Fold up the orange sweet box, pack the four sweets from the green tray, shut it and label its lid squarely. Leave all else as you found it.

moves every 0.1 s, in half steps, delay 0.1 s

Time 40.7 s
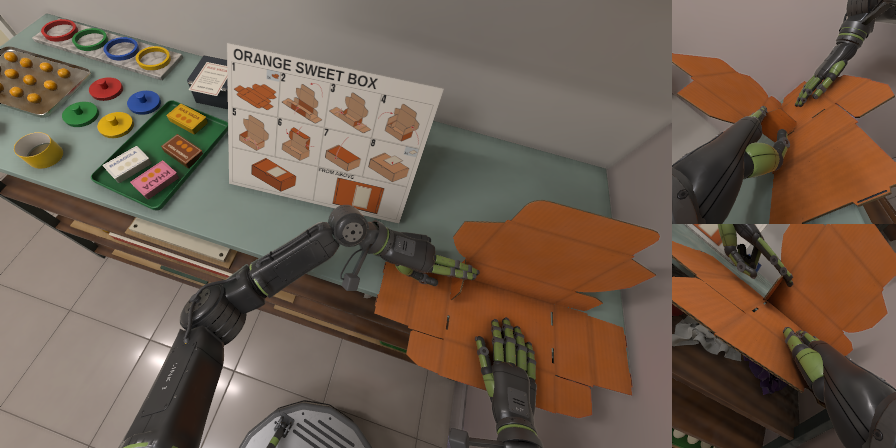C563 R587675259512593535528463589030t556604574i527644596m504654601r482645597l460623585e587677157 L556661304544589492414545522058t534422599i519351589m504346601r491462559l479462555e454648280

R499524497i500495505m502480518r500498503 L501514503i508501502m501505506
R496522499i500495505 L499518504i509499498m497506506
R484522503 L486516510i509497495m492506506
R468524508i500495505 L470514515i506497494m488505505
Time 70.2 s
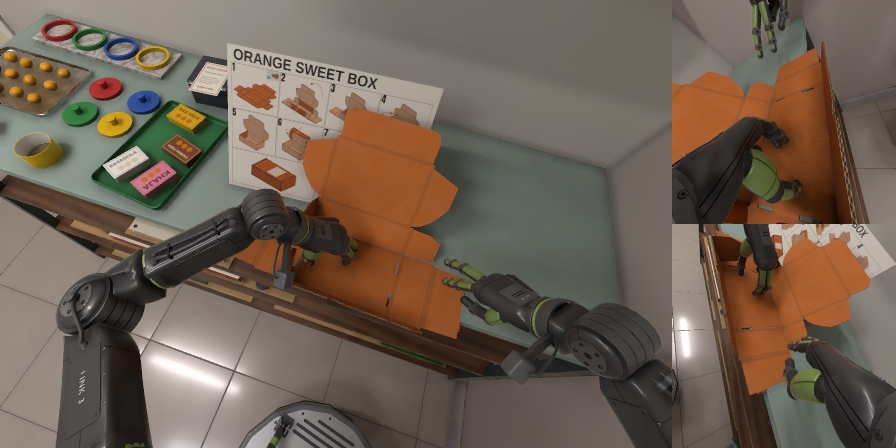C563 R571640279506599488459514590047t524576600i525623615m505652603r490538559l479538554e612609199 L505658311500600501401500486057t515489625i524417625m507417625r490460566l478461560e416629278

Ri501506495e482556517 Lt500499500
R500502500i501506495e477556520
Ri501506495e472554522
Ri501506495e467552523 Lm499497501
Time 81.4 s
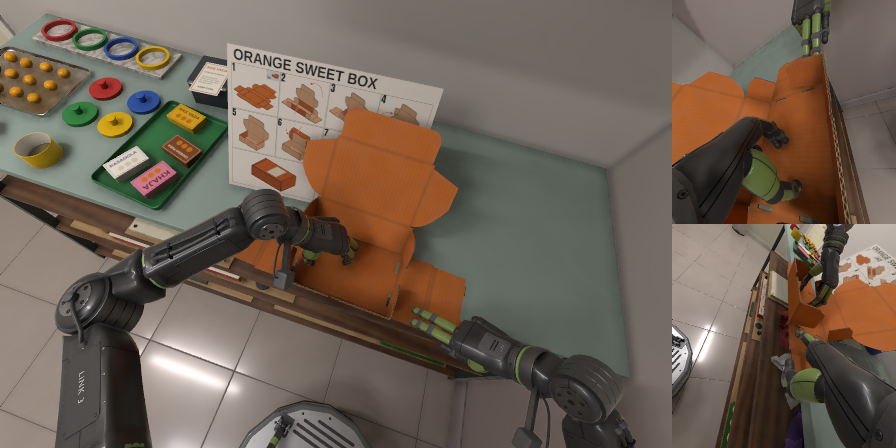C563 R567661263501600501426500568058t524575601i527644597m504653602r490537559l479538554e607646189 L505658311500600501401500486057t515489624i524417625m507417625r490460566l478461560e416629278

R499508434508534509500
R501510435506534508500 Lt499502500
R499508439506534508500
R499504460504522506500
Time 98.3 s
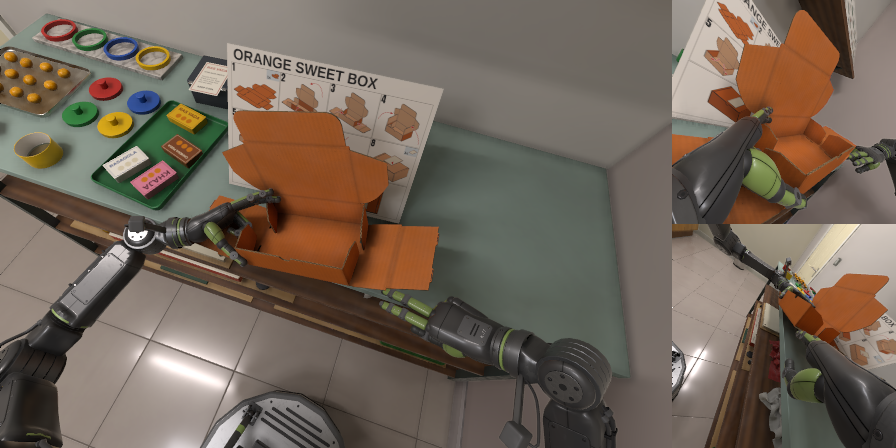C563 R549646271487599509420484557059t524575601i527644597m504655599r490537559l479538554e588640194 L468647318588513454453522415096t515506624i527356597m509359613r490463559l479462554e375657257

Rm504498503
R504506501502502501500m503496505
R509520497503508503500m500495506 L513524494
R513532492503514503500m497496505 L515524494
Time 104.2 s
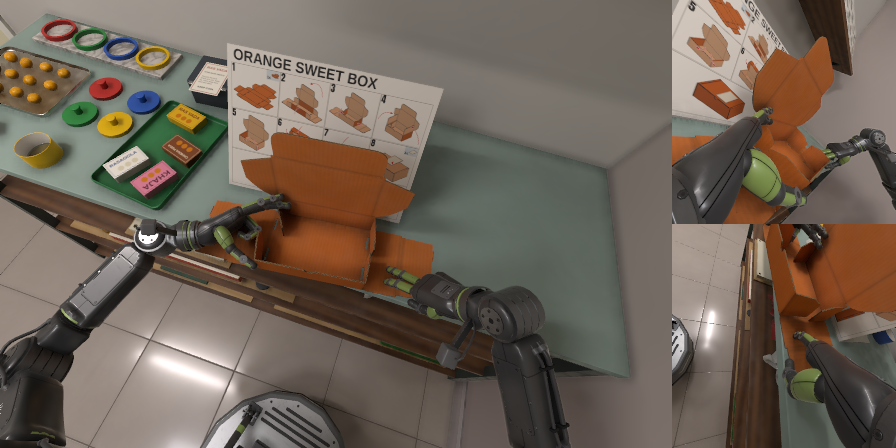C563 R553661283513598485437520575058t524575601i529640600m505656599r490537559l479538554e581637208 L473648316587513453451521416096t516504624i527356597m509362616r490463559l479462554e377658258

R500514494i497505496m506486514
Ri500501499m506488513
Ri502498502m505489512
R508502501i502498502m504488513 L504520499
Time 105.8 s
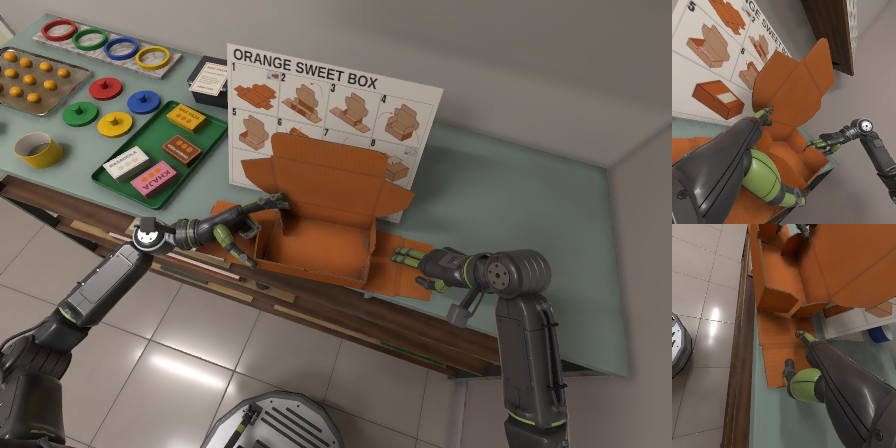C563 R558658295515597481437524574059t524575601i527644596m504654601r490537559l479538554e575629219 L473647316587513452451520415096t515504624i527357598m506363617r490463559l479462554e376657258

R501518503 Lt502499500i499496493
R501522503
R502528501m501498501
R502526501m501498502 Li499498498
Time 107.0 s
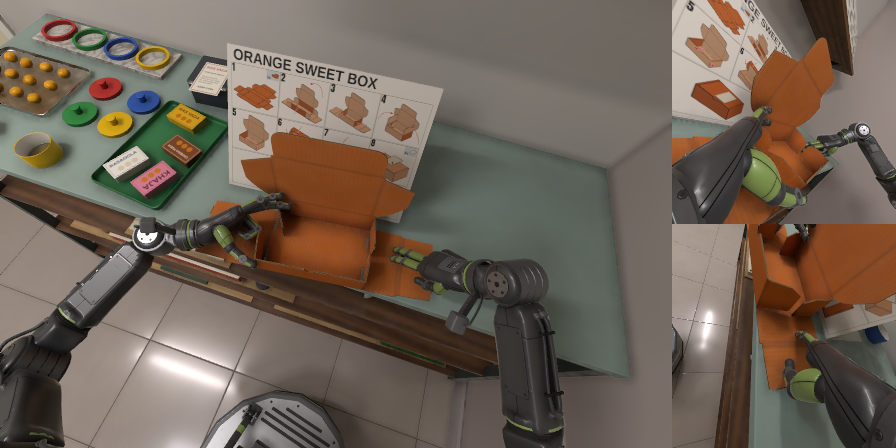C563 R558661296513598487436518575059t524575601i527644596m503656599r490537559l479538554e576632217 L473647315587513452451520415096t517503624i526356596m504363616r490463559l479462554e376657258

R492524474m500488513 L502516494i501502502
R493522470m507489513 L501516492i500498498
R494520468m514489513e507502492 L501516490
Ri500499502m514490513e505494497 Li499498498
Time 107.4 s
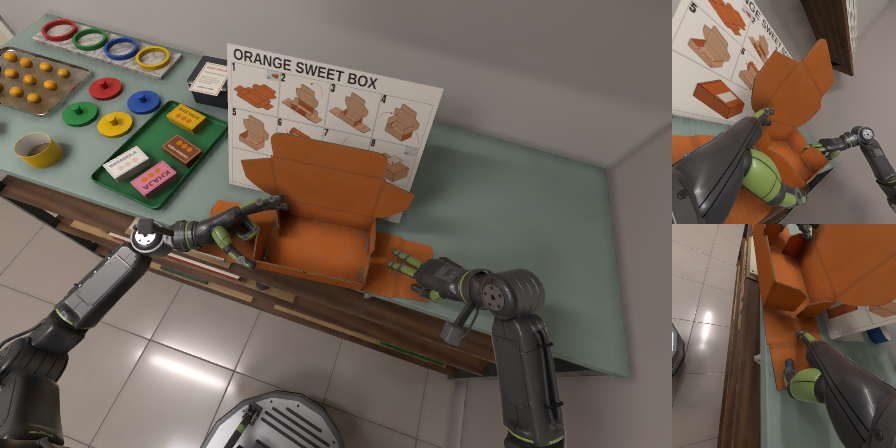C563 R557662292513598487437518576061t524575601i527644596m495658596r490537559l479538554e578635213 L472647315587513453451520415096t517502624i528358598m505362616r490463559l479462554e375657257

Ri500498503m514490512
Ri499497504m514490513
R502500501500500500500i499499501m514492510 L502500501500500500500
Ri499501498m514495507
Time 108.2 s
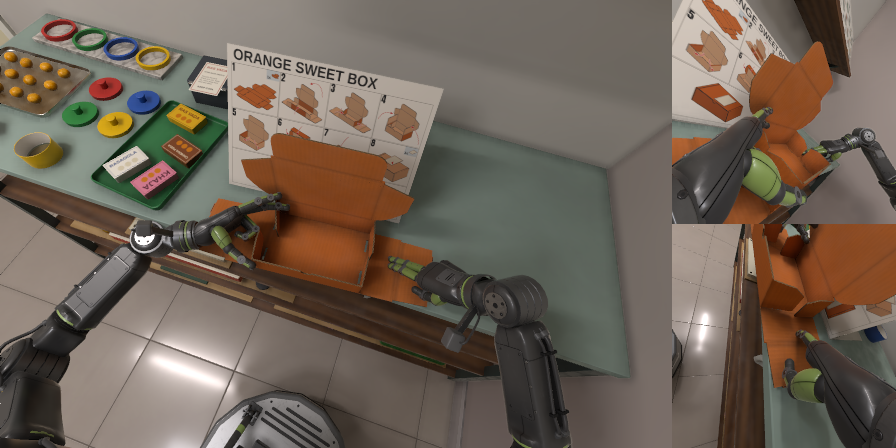C563 R557662291512599488438516577061t524575601i527644596m513658596r490537559l479538554e580635211 L472646315588513454452523415096t516502625i527357597m498364617r490463559l479462554e375658257

R497510482489496494500m486504494 L503514492486502504500t500497500m490510505
R494516468482494490500i501499501m486501497 L504522487481502506500t501498500
R491516463i503496505m487497503 L503522484t502499500
R492514466i508494509m495490515 L503522486t501503499
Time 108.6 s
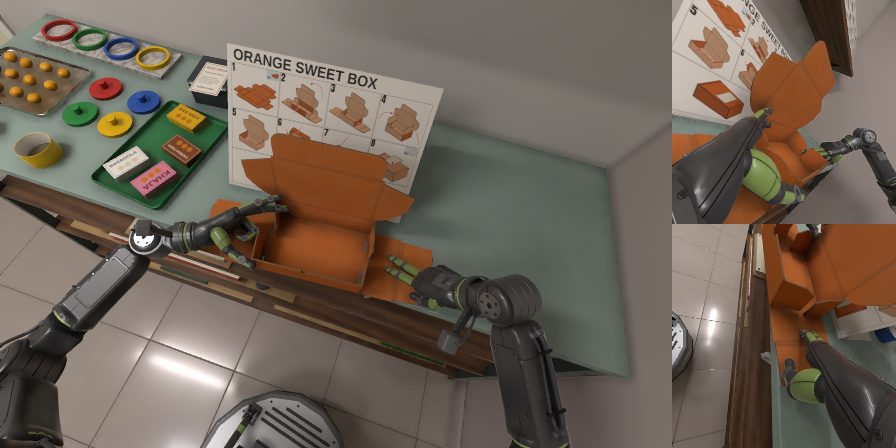C563 R555663287515597483437523574066t524575601i523649590m497664586r490537559l479538554e580635211 L472646314587512453452520415096t516499625i527357597m502364618r490463559l479462554e374657256

R497514476491498497500i512493509m507490516 L503520491
Ri511490511m514490516
R503518492i509487514m514490516 Lt500501500
Ri502488513m514489516
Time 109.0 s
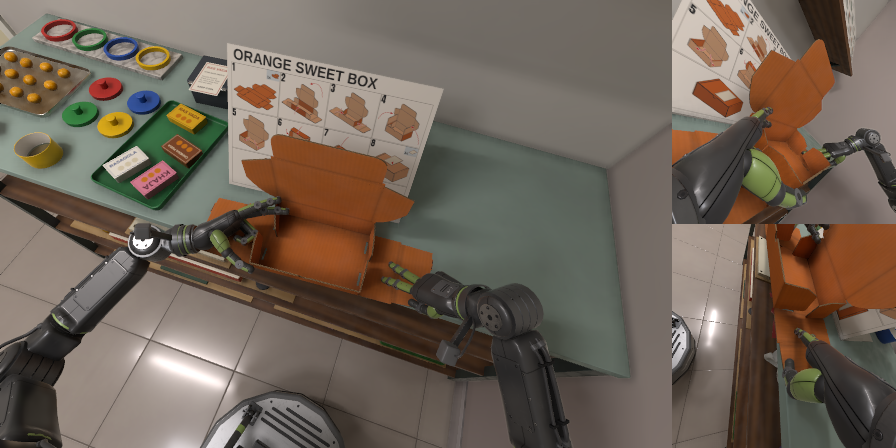C563 R554662284514598484437521575062t524575601i533645595m496660593r490537559l479538554e581636209 L472646313587513453451520415096t517502624i527357597m503364618r490463559l479462554e374657256

R502500501500500500500i495489512m514489515 L502500501500500500500
Ri488497504m514488514
Ri488504496m513493508
Ri488505493m507497502 Lt500498501m491506503
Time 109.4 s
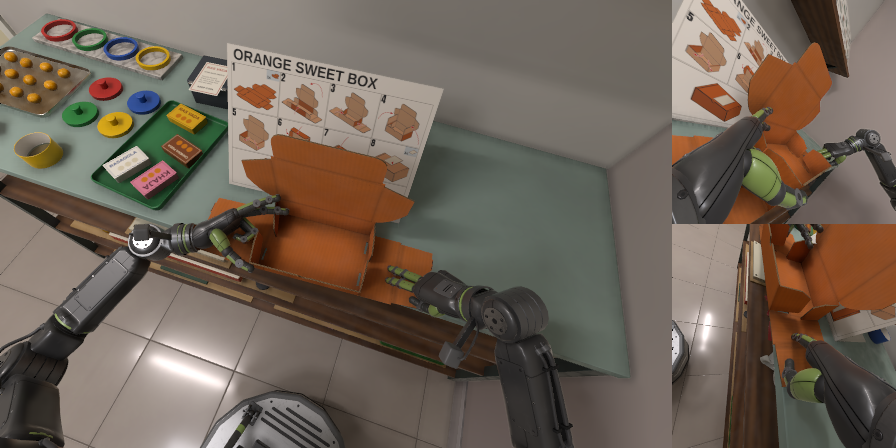C563 R555661285512598487438517576056t524575601i527639602m508654601r490537559l479538554e582636207 L472646313588513454452524415096t517503624i527357597m496368620r490463559l479462554e375659255

Ri494505493m502496503 Lt500497500m490507503
Ri502502496m496497503 Lt499497500m490509504
R498514493489496494500i505501499m491493508 L504514495488502504500t499498500m490510504
R497526489484494491500i506500501m489490511 L504524493481502506500
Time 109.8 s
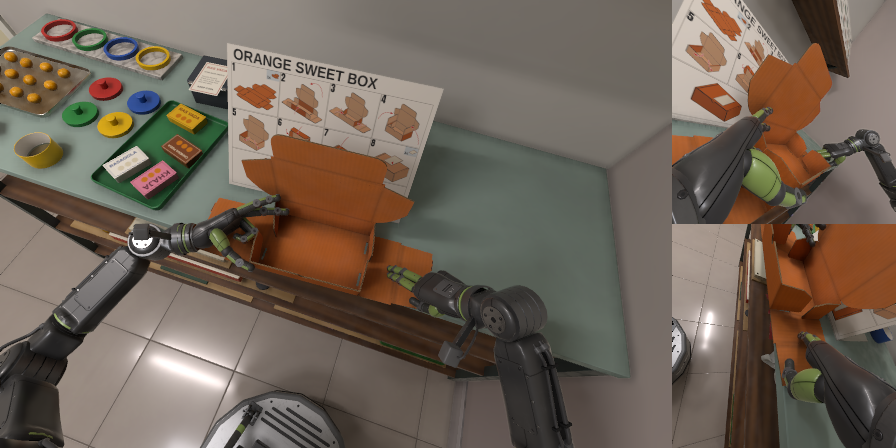C563 R555661285513598486438519576060t524575601i522644595m507656598r490537559l479538554e582636208 L472645313588513454452523415096t516502624i527357597m496369621r490463559l479462554e375658255

R499528489484496491500m489490511 L504526493481502506500t500501500
R502528494485498493500i502499501 L504526495
Ri503497503m500488514 L504524499487502506500t501501500
Ri504498502m507488515
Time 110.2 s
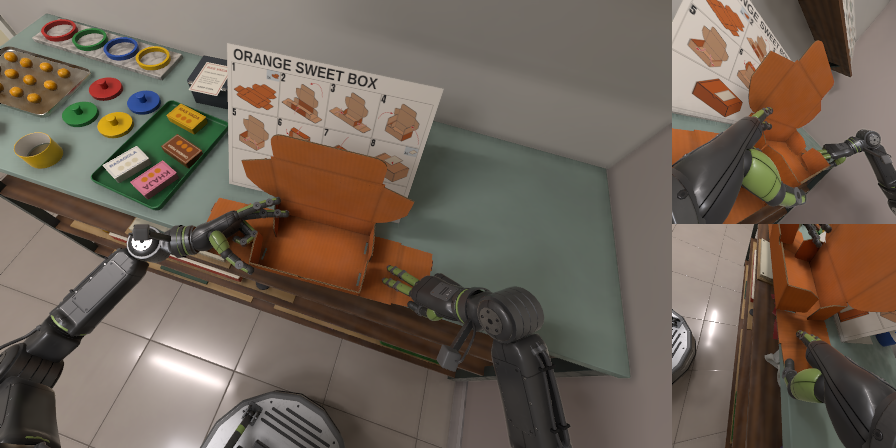C563 R554662283514598485436521574062t524575601i526645595m498659595r490537559l479538554e581636208 L472646312588512453452520415096t516502624i527357597m501367621r490463559l479462554e374658255

Ri504495504m512487514
Ri502495505m513487514
Ri500494506m513487514
Ri496495506m513488513
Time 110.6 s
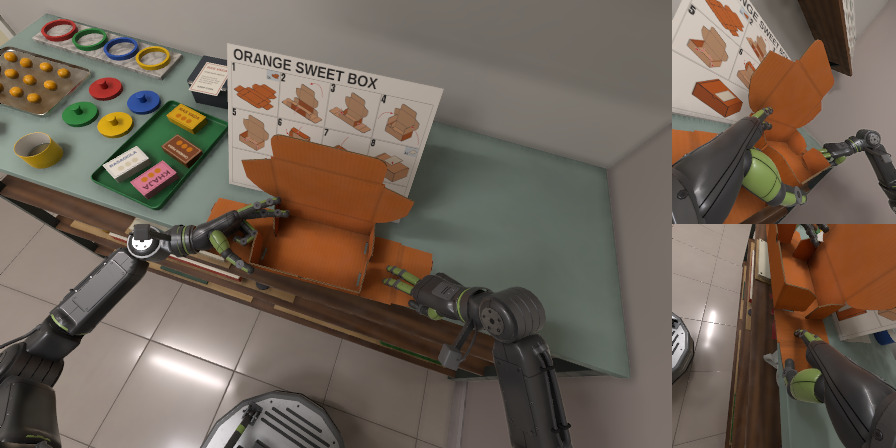C563 R555662284514598486436520575060t524575601i530643596m503658595r490537559l479538554e581636208 L472646312588513453452520415096t517502624i527357597m501368621r490463559l479462554e374658255

R501502503500500500500i493496506m513489512 L501502503500500500500
Ri489496506m512490512
Ri492499501m503491510
Ri500503496m492492510 Lt500499500m491505501
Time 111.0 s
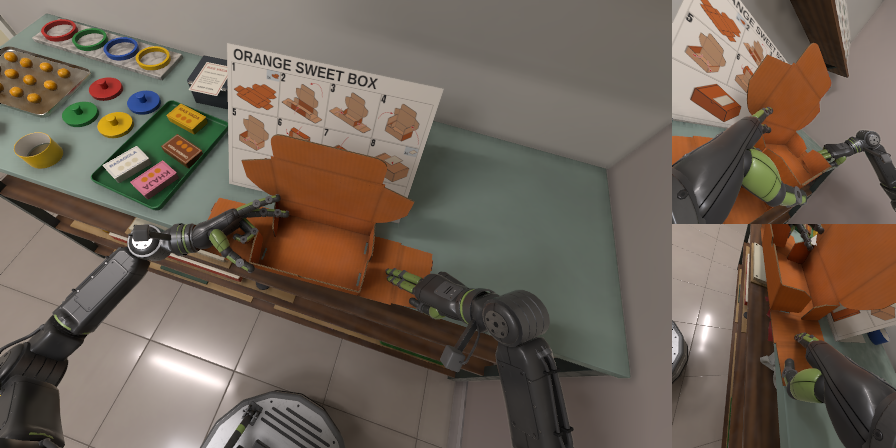C563 R555661285511599489437516576056t524575601i523640602m514653601r490537559l479538554e582637206 L472645313588513454452524415096t516503624i527357597m495372623r490463559l479462554e375659255

Ri506505495m487491510
Ri511505495m487492509 Lt500500499m491506502
R503520497486500491500i506505494m487497502 L504518499485502506500t500501500
R506532494479500487500i500504494m486501497 L505528497478502508500m491506502
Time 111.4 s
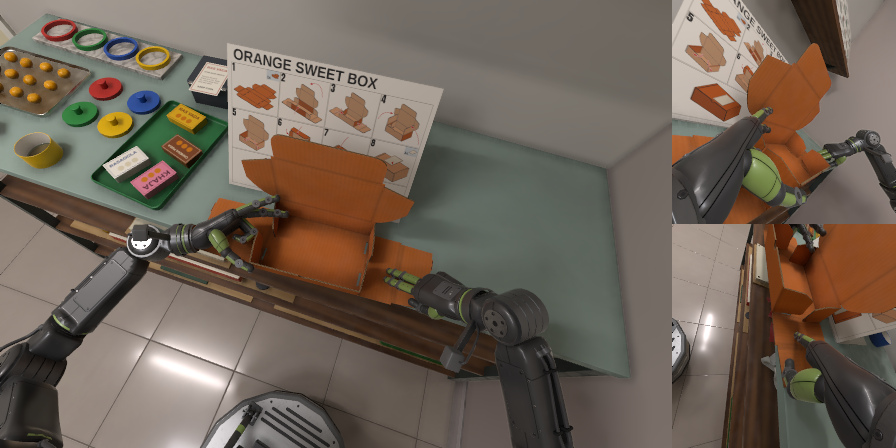C563 R554661284512599488436517575057t524575601i529642598m507653603r490537559l479538554e582637207 L471645313588513454452523415096t517502624i527357597m495371623r490463559l479462554e374658255

R506534496480500489500i497501499m486503494 L505530497
Ri497499501m488497502 L504528499485502506500
Ri497495505m494489513
Ri496496505m502488516 L506524500
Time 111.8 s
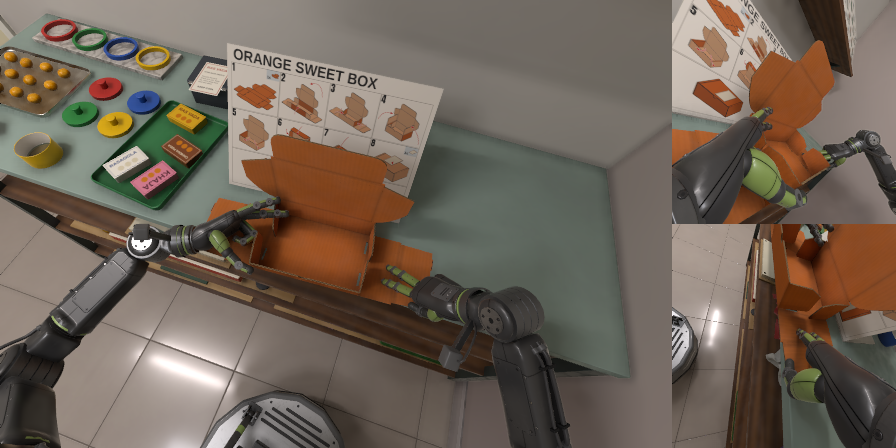C563 R554662283514598485435521573064t524575601i528647593m498661590r490537559l479538554e581636208 L471646312588512453452520415096t516503624i527357597m501368621r490463559l479462554e374658255

Ri496493507m507488515
Ri496491510m513488515 L506518500
R504526499i495489511m513488515 L506512500
R503528492i494491510m513488514
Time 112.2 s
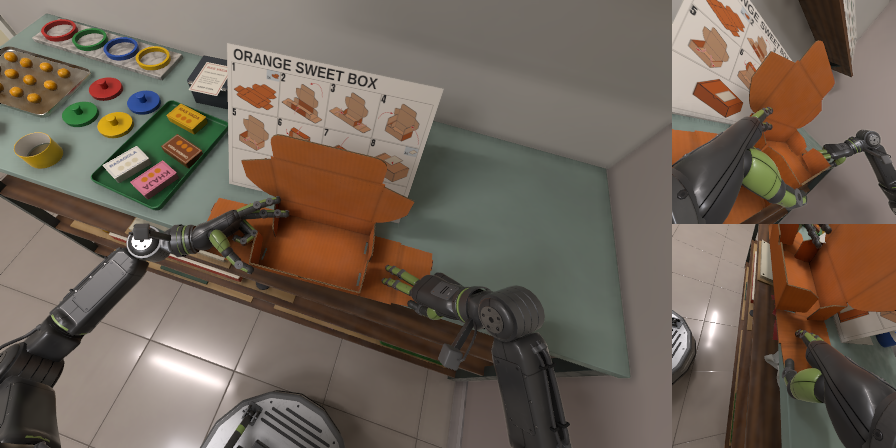C563 R554662284514598485435520573061t524575601i528644596m502659594r490537559l479538554e581636208 L472646313588512453452520415096t516503624i527357597m501368622r490463559l479462554e374658256

R497528482i492492509m513487514
R496528475i491492508m513487514 L505516497
R494528473i493492508m512487514
R494528473i499493507m509487514
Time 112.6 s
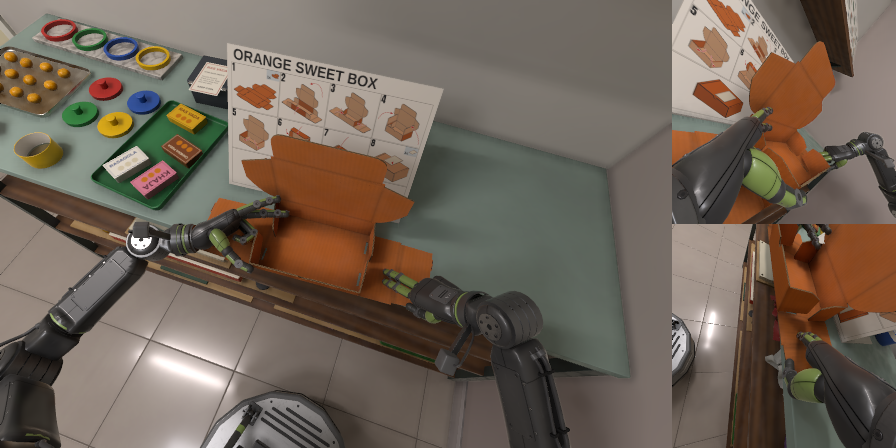C563 R552662282513598486437519575061t524575601i520644596m506659594r490537559l479538554e582638206 L472645313588512453452519414096t516503624i527357597m500370623r490463559l479462554e373657256

R495528471i506493507m507487515
R495526471i512494506m505487515
R492526472i512494506m502487515
R494526479i511493507m499488515 Lt500499500
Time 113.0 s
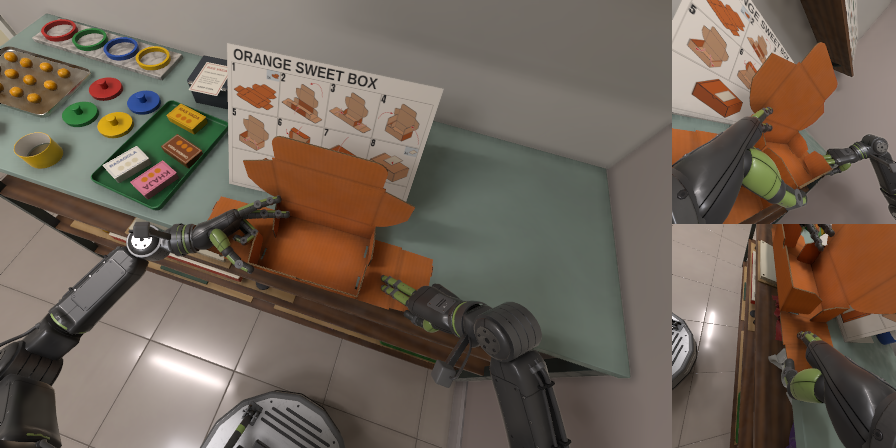C563 R551662278513598486438519576061t524575601i524644596m507659594r490537559l479538554e583638204 L472645313587512453452519415096t516503624i527357597m500370623r490463559l479462554e374657256

Ri511493507m498488515
Ri510492507m497488514
Ri508492508m497488515
Ri503492508
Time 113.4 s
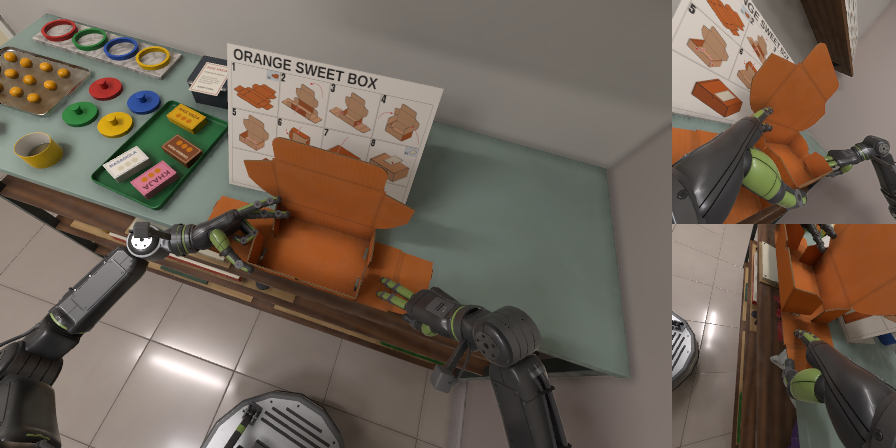C563 R551662277513598486437519575061t524575601i531643597m504659594r490537559l479538554e584639203 L472645312587512453451519415096t516503624i527357597m500370623r490463559l479462554e374657256

Ri499493508m499488515 L505518504t499499500
Ri495493508m500488515 L506520506
Ri493492508m502488515 L508522509
Ri492492508m504488515 L507524511
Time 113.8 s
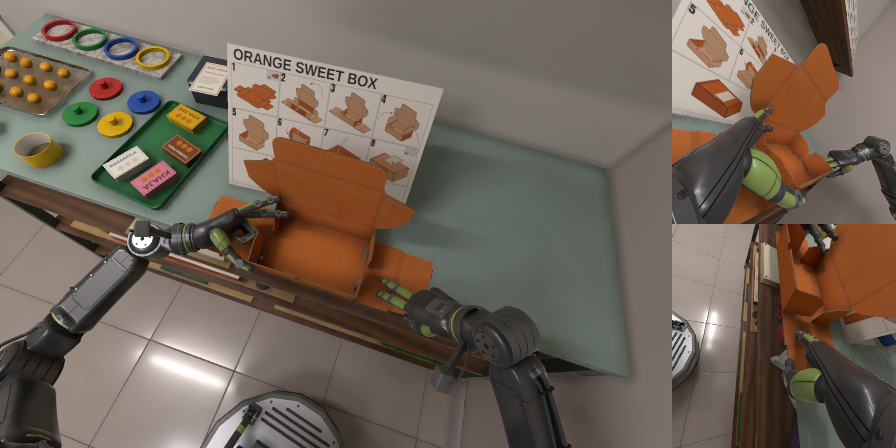C563 R550662277513598486437519575061t524575601i528643597m501659595r490537559l479538554e584639203 L472645313587512453451519415096t516503624i527357597m500372624r490463559l479462554e374657256

Ri494494506m508489514 L508526513
Rm512489513 L508528513
Ri497495505m514490512 L507526511
Ri498496504m514491511
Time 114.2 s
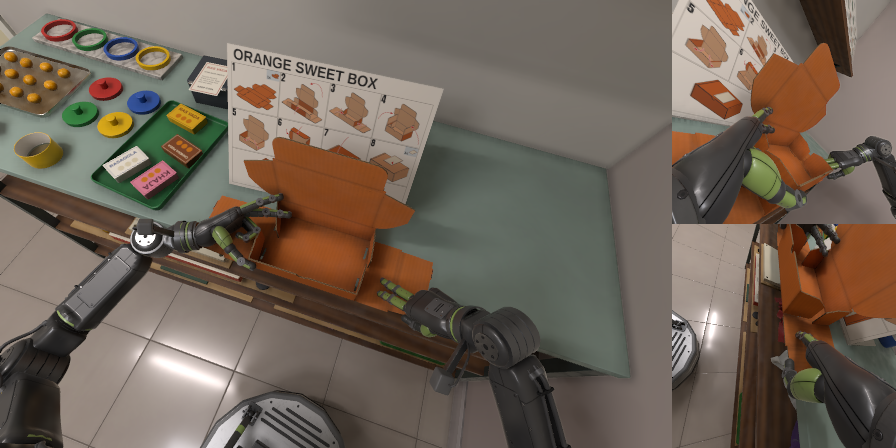C563 R550662277513598486436519575061t524575601i525643597m501659595r490537559l479538554e583639203 L473646314587512452451520415096t516503624i527357597m502376626r490463559l479462554e376658258

Ri500497503m514493509
Ri500497503m514494507
Ri500496503
Ri499495506m510490512
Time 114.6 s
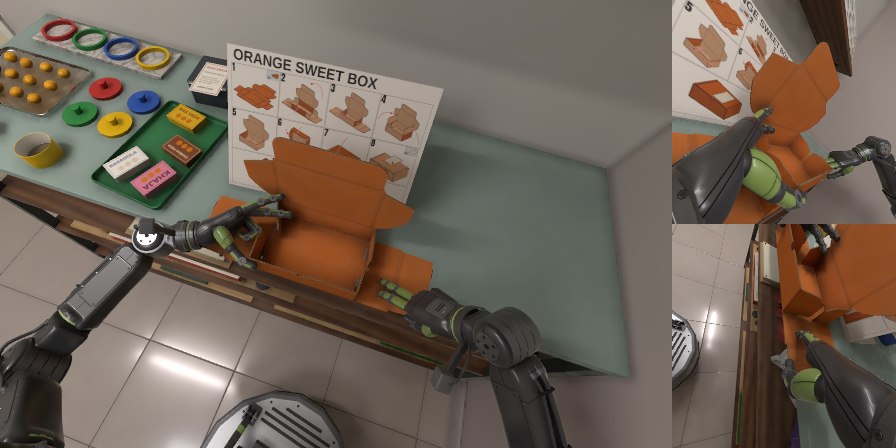C563 R551662276513598485437520575063t524575601i527645595m507661592r490537559l479538554e583639203 L473646314587512452451520415096t516503624i527357597m502376626r490463559l479462554e376658258

Ri498493508m506488515
R499512496i497493508m502488515
R499492496i496492509m499488515
R500484494486498491500i496493508m496488515
R501490492491500495500i498496505m493487514
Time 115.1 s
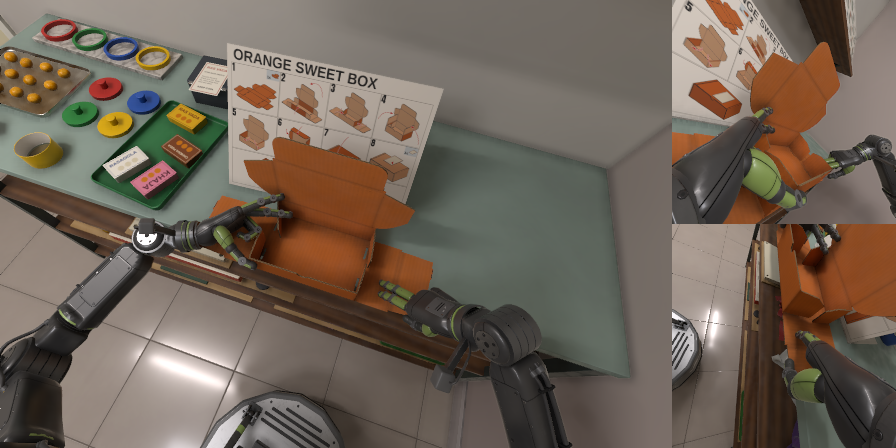C563 R551661276514598483437522574060t524575601i525641599m508658596r490537559l479538554e583638204 L473646314587512452451520415096t516503624i527357597m502376626r490463559l479462554e376658258

R502498488499502497500i501502499m492486514
R504504480502504501500i503505495m494489510
R505512466508510507500i503504495m498493507
R504522449517516512500i502504495m504499501
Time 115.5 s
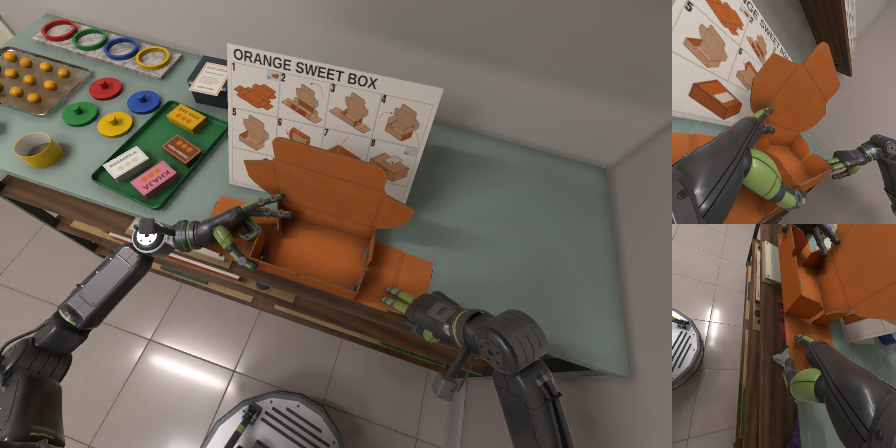C563 R550659273514598484438521575054t524575601i525641600m499649607r490537559l479538554e585638202 L473646314587512452451520415096t516503624i527357597m502376627r490463559l479462554e376658258

R503526435522518516500i501504495m510505495
R502524431524518516500i501505494m513509490
R501522439522516516500m512509488
R503520454519512513500i500501498m500503496
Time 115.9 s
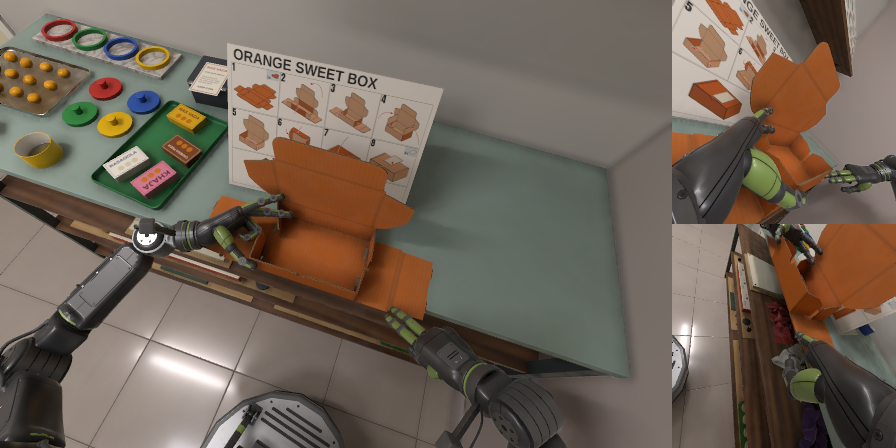C563 R550663260502600500447501585058t524575601i527644596m508652603r490537559l479538554e590645179 L473646314587512452451520415096t516503624i527357597m502376626r490463559l479462554e376658258

R503526472515510511500m494500500 Lt500499500
R503538484516510509500i500498502m492501499
R505548491518510510500
R508554496520510511500
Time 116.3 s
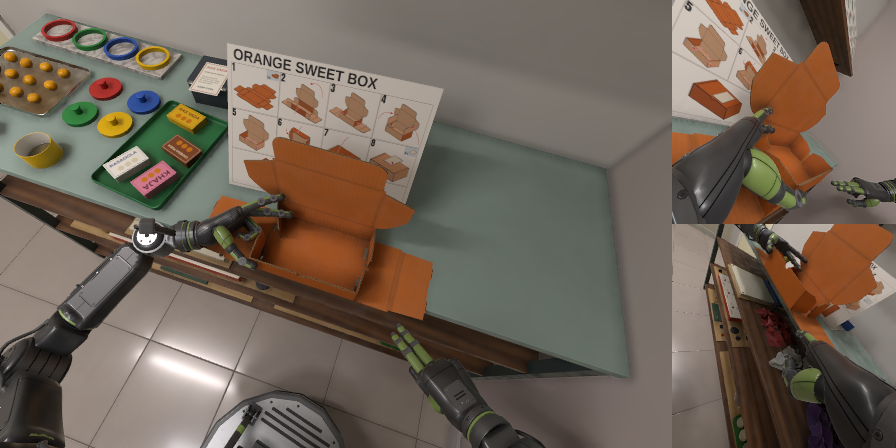C563 R551669253494599514455484588059t524575601i527645595m506654602r490537559l479538554e590648159 L473646314587512452451520415096t516503624i527357597m502376626r490463559l479462554e376658258

R508550503518508508500
R505536510513506504500
R504520520509502503500
R504512533507500504500
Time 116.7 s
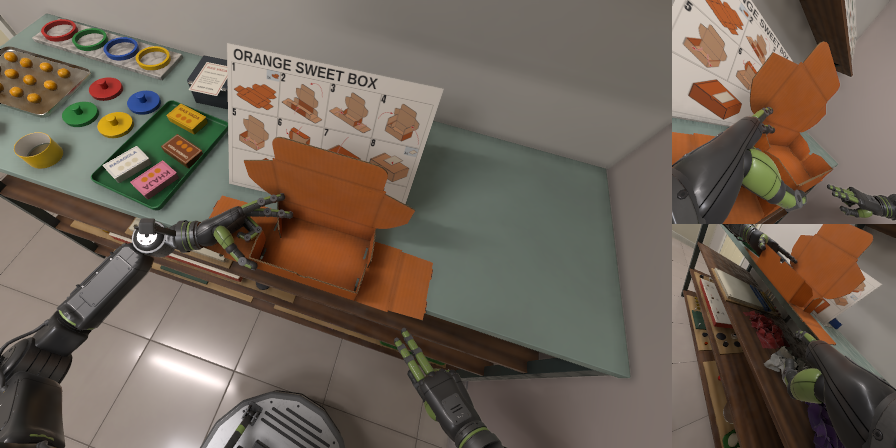C563 R552679252489595528462470588059t524575601i527644597m504654601r490537559l479538554e587650148 L473646314587512452451520415096t516503624i527357597m502376626r490463559l479462554e376658258

R502508539505500504500
R501504534504500501500
R503500524
R503494516
